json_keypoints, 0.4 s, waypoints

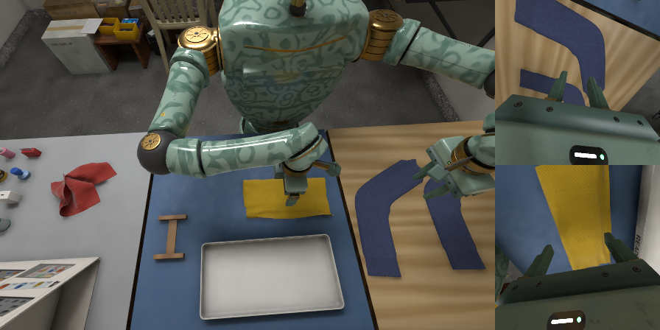R 456 -45 871, -2 0 -100, 100 -8 -2, 96. L 528 255 954, 1 0 -100, -100 -4 -1, 38. Base. Camera 680 -167 1453, -45 3 -89, 11 99 -2
{"right": {"points": [457.6, -44.8, 991.1, 397.8, -40.1, 872.0, 513.5, -49.8, 870.1]}, "left": {"points": [527.4, 254.9, 1073.8, 499.0, 253.6, 953.6, 557.3, 255.9, 954.0]}, "base": [0.0, 0.0, 0.000]}

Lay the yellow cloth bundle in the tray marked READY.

{"right": {"points": [458.1, -47.1, 943.8, 398.5, -42.7, 824.6, 514.3, -51.5, 823.0]}, "left": {"points": [527.5, 254.8, 1074.0, 498.8, 253.7, 953.9, 557.1, 256.0, 954.2]}, "base": [0.3, 0.0, 0.000]}
